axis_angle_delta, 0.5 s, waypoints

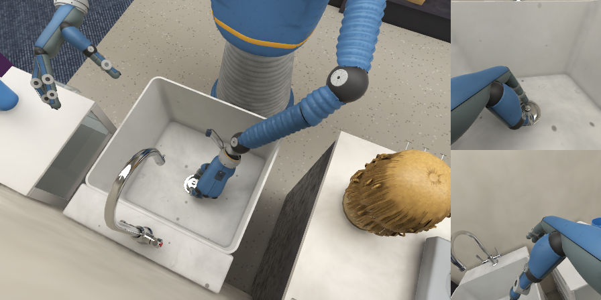R 737 -306 1091, 42 68 -60, 88 -47 8, 154, tips 26 -17 196, 37 167 199, 7 168 200, -22 168 194. L 760 8 585, 7 -48 -87, -99 -15 0, 20, tips 26 -41 198, 29 -104 200, 11 -70 119, -18 -65 106. Camera 1000 263 1771, -34 -16 -93, -42 91 0

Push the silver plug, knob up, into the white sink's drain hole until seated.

right position: 0.0 0.0 0.0; rotation: -0.59 -0.77 -0.24 0.1
left position: -0.1 0.9 9.6; rotation: -0.99 0.01 -0.14 1.4; gripper: 1.6; thumb: 0.1 -0.5 0.0; index: 0.0 0.0 0.0; middle: 0.0 0.0 0.1; ring: 0.0 0.0 0.1
